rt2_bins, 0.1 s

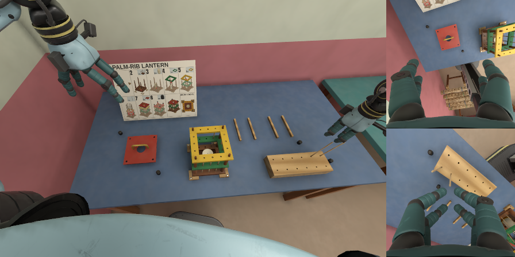R 512 -463 217, 0 0 -100, -77 64 0, 12, tips 19 -14 131, 19 14 131, -19 14 131, -19 -14 131. L 382 310 435, 0 0 -100, 0 -100 0, 112, tips 19 66 131, 19 -66 131, -19 -66 131, -19 66 131. Base. Camera 123 12 718, 54 10 -84, 17 -98 0

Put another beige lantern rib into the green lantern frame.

0 128 128 120 128 128 128 226 128 128 128 128 128 128 128 128 128 128 128 128 128 128 128 128 128 128 0 128 128 128 128 128 128 128 128 128 128 128 128 128 128 128
